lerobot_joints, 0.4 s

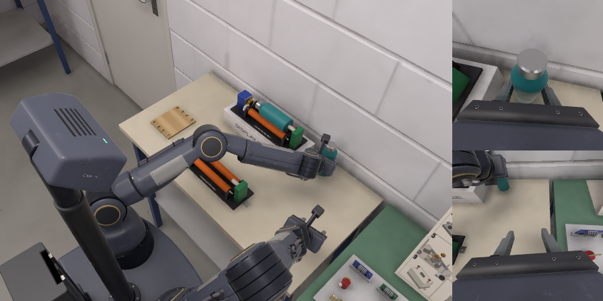R joints -6 17 -8 125 24 -7 134, 509 -197 118, 69 16 -70, 22 -98 -1, 58. L joints -19 78 17 44 91 -50 79, 769 -29 68, 75 16 -64, 21 -98 0, 55. Torso joints 504. Base. Camera -47 -468 1176, 40 49 -78, 78 -63 1
{"right_j1.pos": -6.2, "right_j2.pos": 17.3, "right_j3.pos": -7.9, "right_j4.pos": 124.9, "right_j5.pos": 23.9, "right_j6.pos": -6.8, "right_j7.pos": 134.3, "right_grip.pos": 52, "left_j1.pos": -19.0, "left_j2.pos": 77.6, "left_j3.pos": 16.8, "left_j4.pos": 44.2, "left_j5.pos": 90.9, "left_j6.pos": -49.7, "left_j7.pos": 79.5, "left_grip.pos": 50, "t1.pos": 504.0, "forward.pos": 0.0, "left.pos": 0.0, "turn_left.pos": 0.0}

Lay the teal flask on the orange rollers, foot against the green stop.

{"right_j1.pos": -6.2, "right_j2.pos": 17.3, "right_j3.pos": -7.9, "right_j4.pos": 125.0, "right_j5.pos": 23.9, "right_j6.pos": -6.9, "right_j7.pos": 134.3, "right_grip.pos": 52, "left_j1.pos": -17.9, "left_j2.pos": 70.1, "left_j3.pos": 17.8, "left_j4.pos": 54.1, "left_j5.pos": 90.7, "left_j6.pos": -48.5, "left_j7.pos": 85.4, "left_grip.pos": 40, "t1.pos": 504.0, "forward.pos": -0.1, "left.pos": 0.0, "turn_left.pos": 0.0}
